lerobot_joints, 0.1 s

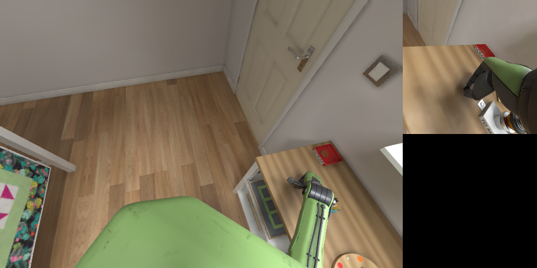R joints 1 11 87 -53 19, 494 -257 28, 0 0 -100, 96 -27 0, 3, tips 15 33 125, 16 58 127, 7 43 70, -10 40 63. Torso joints 870. Base. Camera 108 34 789, 44 26 -86, 51 -86 0
{"j1.pos": 1.3, "j2.pos": 11.1, "j3.pos": 87.1, "j4.pos": -52.8, "j5.pos": 18.7, "grip.pos": 3, "thumb_x.pos": 15.3, "thumb_y.pos": 32.8, "thumb_z.pos": 124.8, "index_x.pos": 15.8, "index_y.pos": 57.9, "index_z.pos": 126.5, "middle_x.pos": 6.6, "middle_y.pos": 43.5, "middle_z.pos": 70.0, "ring_x.pos": -10.2, "ring_y.pos": 40.3, "ring_z.pos": 62.7, "t1.pos": 869.5, "forward.pos": 0.0, "left.pos": 0.0, "turn_left.pos": 0.0}

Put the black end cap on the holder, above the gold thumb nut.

{"j1.pos": 1.3, "j2.pos": 13.0, "j3.pos": 94.1, "j4.pos": -60.4, "j5.pos": 21.8, "grip.pos": 0, "thumb_x.pos": 16.0, "thumb_y.pos": 38.0, "thumb_z.pos": 123.7, "index_x.pos": 16.7, "index_y.pos": 52.3, "index_z.pos": 125.1, "middle_x.pos": 6.5, "middle_y.pos": 43.5, "middle_z.pos": 69.6, "ring_x.pos": -10.5, "ring_y.pos": 40.3, "ring_z.pos": 62.4, "t1.pos": 869.6, "forward.pos": -0.1, "left.pos": 0.0, "turn_left.pos": 0.0}
